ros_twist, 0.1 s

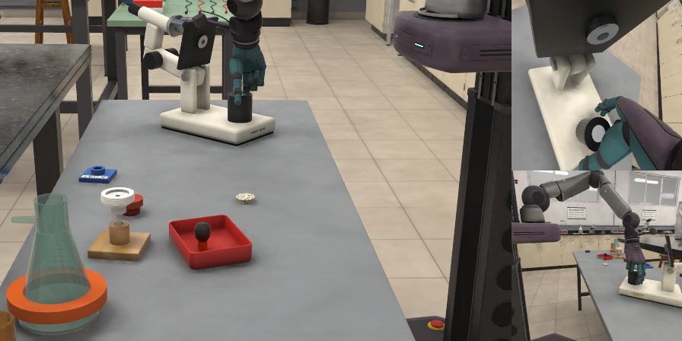R 439 -248 83, 9 30 -95, -28 -91 -31, 89, tips 14 -6 124, 24 98 125, 6 98 125, -10 41 60, -22 40 55. Camera 786 1500 529, -20 -92 -33, -98 21 1

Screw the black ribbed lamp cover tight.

twist: {linear: {x: 0.008, y: -0.001, z: 0.127}, angular: {x: -0.10, y: -0.01, z: 0.09}}
gripper: {position: 0.089}
thumb: {thumb_x: 0.000, thumb_y: 0.000, thumb_z: 0.000}
index: {index_x: 0.000, index_y: 0.000, index_z: 0.000}
middle: {middle_x: 0.000, middle_y: 0.000, middle_z: 0.000}
ring: {ring_x: 0.000, ring_y: 0.006, ring_z: 0.022}
little: {little_x: 0.002, little_y: 0.002, little_z: 0.024}
